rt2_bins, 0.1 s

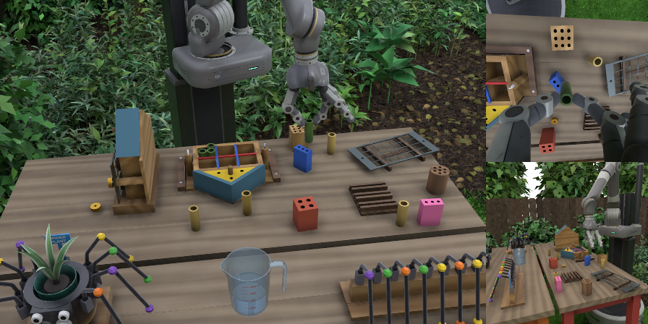R 471 116 161, 3 7 -100, 36 93 8, 19, tips 0 -23 175, 30 111 168, 0 19 177, -30 111 168. Base. Camera 1534 -568 863, -76 34 -56, 43 90 -4

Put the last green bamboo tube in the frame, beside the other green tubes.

0 120 112 132 128 128 139 248 128 128 128 128 126 129 128 128 128 128 126 129 128 128 128
